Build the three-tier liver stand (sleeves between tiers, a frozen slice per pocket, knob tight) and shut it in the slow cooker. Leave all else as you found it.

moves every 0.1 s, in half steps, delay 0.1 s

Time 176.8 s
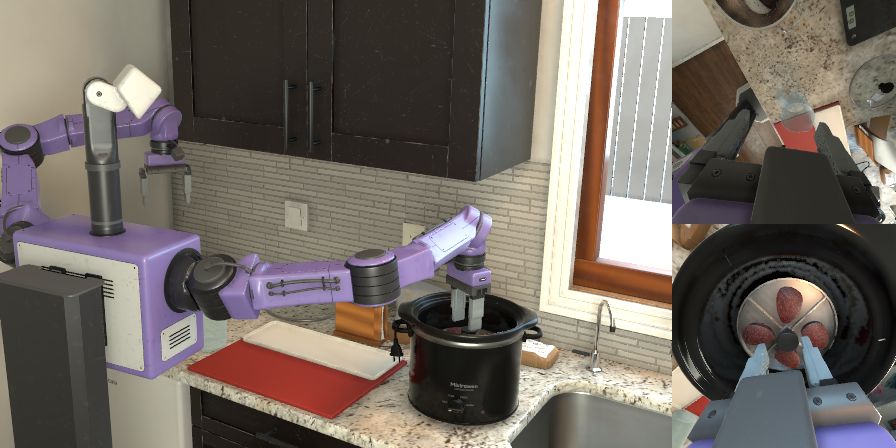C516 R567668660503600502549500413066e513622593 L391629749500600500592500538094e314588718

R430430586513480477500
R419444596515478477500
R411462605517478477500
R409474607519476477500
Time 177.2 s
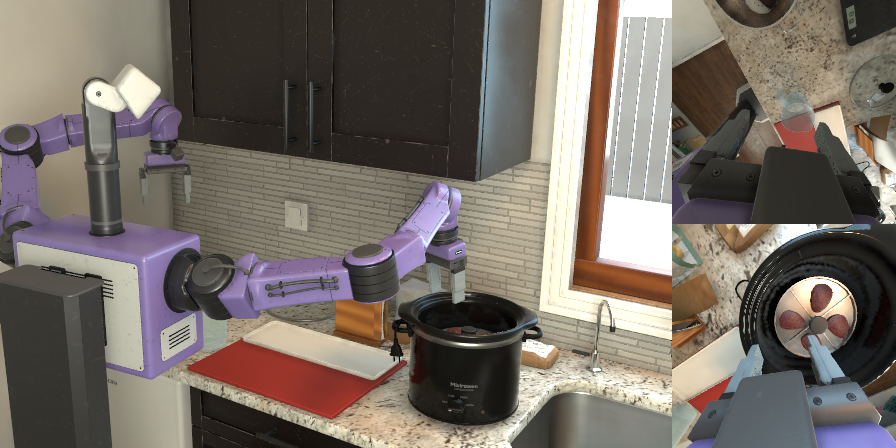C516 R556659674515598511559500419066e513620593 L391629749500600500592500538094e314588718

R407490607519476477500e503496520
R405502607519476479500
R405520605519476479500
R407532603521476481500
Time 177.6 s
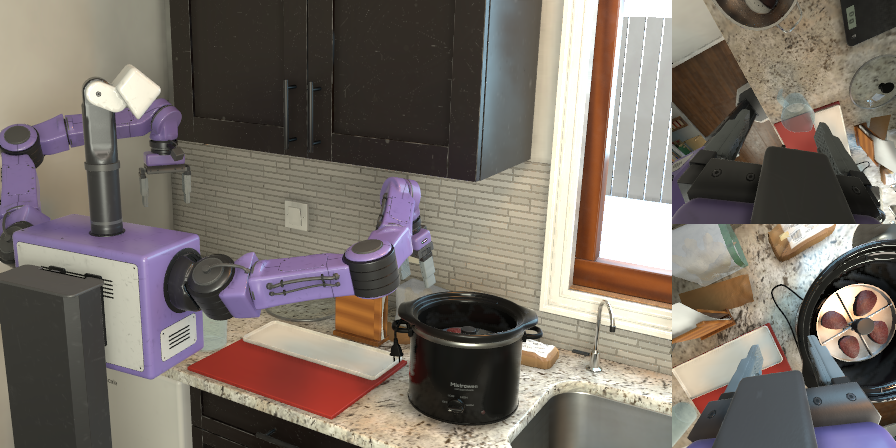C516 R541658691525594523568500427066e513618596 L391629749500600500592500538094e314588718

R415546593521478481500
R424552580519480485500
R443548559515484487500
R462538538512488491500
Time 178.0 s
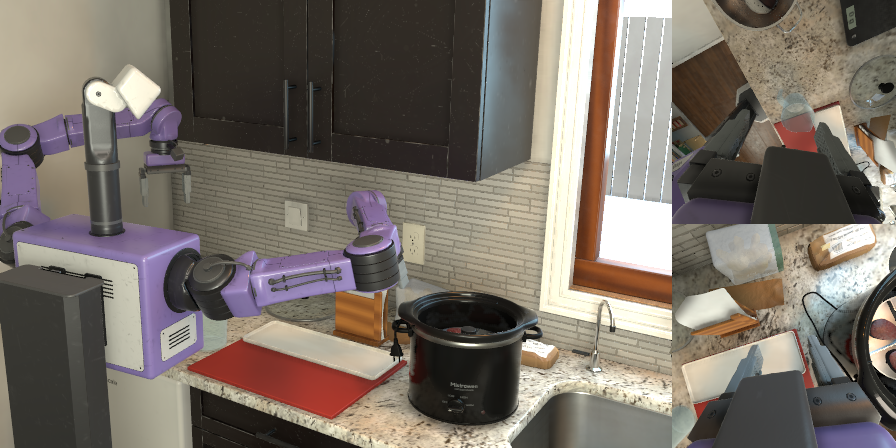C516 R528665704530588535576500435066e514618601 L391629749500600500592500538094e314588718

R479524521
hold
hold
hold
